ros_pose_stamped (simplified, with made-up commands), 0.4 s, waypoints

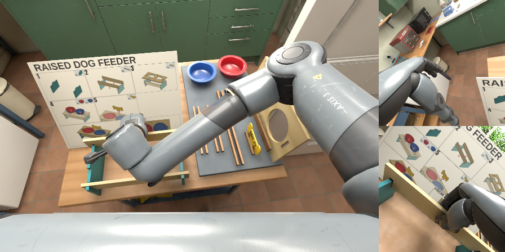R 381 170 96, 6 2 -100, 97 22 6, 2, tips 18 38 122, 24 58 124, 6 56 124, -13 37 59. L 468 501 333, 0 0 -100, -71 -70 0, 96, tips 17 13 122, 29 -106 123, 6 -107 125, -18 -107 121. Base. Head 0 60. Camera 117 0 625, 50 0 -86, 0 -100 0
right_pose: {position: {x: 0.3814, y: 0.1700, z: 0.0962}, orientation: {x: 0.623, y: 0.781, z: 0.028, w: 0.017}}
right_gripper: {position: 0.0018}
right_thumb: {thumb_x: 0.0181, thumb_y: 0.0384, thumb_z: 0.1223}
right_index: {index_x: 0.0245, index_y: 0.0576, index_z: 0.1244}
right_middle: {middle_x: 0.0056, middle_y: 0.0559, middle_z: 0.1243}
right_ring: {ring_x: -0.0130, ring_y: 0.0374, ring_z: 0.0594}
left_pose: {position: {x: 0.4680, y: 0.5006, z: 0.3330}, orientation: {x: -0.923, y: 0.386, z: 0.003, w: 0.001}}
left_gripper: {position: 0.0960}
left_thumb: {thumb_x: 0.0169, thumb_y: 0.0126, thumb_z: 0.1220}
left_index: {index_x: 0.0291, index_y: -0.1060, index_z: 0.1235}
left_middle: {middle_x: 0.0056, middle_y: -0.1069, middle_z: 0.1246}
left_ring: {ring_x: -0.0180, ring_y: -0.1070, ring_z: 0.1210}
base: {forward: 0.0000, left: 0.0000, turn_left: 0.000}
head: {pan: -0.001, tilt: 1.045}

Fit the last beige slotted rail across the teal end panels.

right_pose: {position: {x: 0.3803, y: 0.1698, z: 0.0923}, orientation: {x: 0.623, y: 0.781, z: 0.028, w: 0.017}}
right_gripper: {position: 0.0000}
right_thumb: {thumb_x: 0.0254, thumb_y: 0.0785, thumb_z: 0.0967}
right_index: {index_x: 0.0224, index_y: 0.0340, index_z: 0.1126}
right_middle: {middle_x: 0.0056, middle_y: 0.0333, middle_z: 0.1105}
right_ring: {ring_x: -0.0132, ring_y: 0.0371, ring_z: 0.0591}
left_pose: {position: {x: 0.4680, y: 0.5005, z: 0.3331}, orientation: {x: -0.923, y: 0.386, z: 0.003, w: 0.001}}
